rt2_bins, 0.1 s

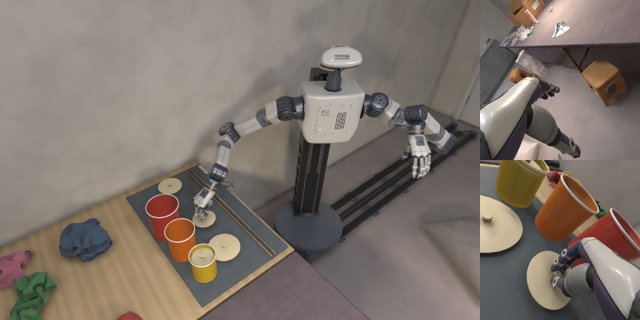R 409 -641 63, 8 -8 -99, 71 -70 11, 6, tips 15 36 124, 24 55 125, 7 59 126, -10 40 59, -21 40 54. L 440 250 342, 0 0 -100, -100 0 0, 96, tips 15 12 123, 21 -106 124, 4 -106 125, -13 -107 122, -28 -104 102. Base. Camera 1499 -494 1253, -78 2 -62, 4 100 -2

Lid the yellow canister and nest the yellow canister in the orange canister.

0 139 140 137 128 128 131 255 128 128 128 128 128 128 128 128 128 128 128 128 128 128 127 128 128 128 128 128 128 0 128 128 128 128 128 128 128 128 128 128 128 128 128 128 128 128 128 128
